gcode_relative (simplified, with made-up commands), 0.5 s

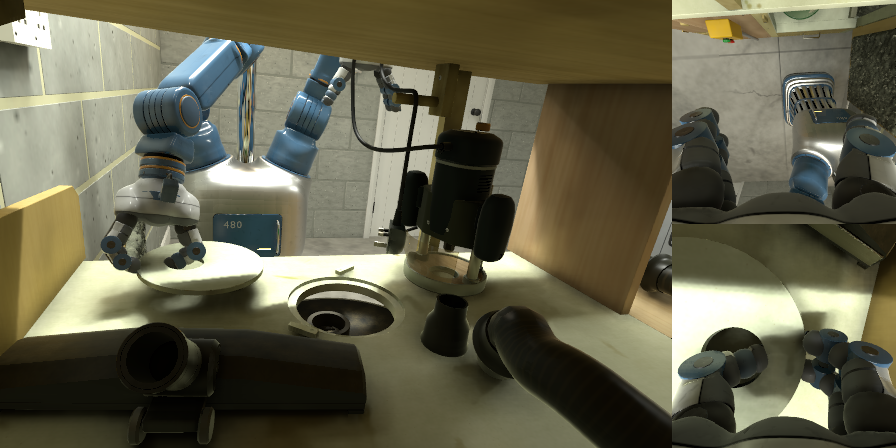R 671 -161 64, 45 -8 -89, 17 -97 17, 27, tips 0 -24 106, 17 25 109, -15 25 109. L 395 210 303, 0 0 -100, 0 -100 0, 115, tips 0 72 116, 15 -71 117, -15 -71 117. Camera 1201 -71 306, -91 28 -31, 27 96 9

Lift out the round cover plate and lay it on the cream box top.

T1 G91 G1 X-4.4 Y-14.2 Z-22.1 A-3.3 B-0.2 C-0.3 S12.1
T1 M100 (thumb) 0.0 -0.8 0.9
T1 M100 (index) -1.6 0.7 0.1
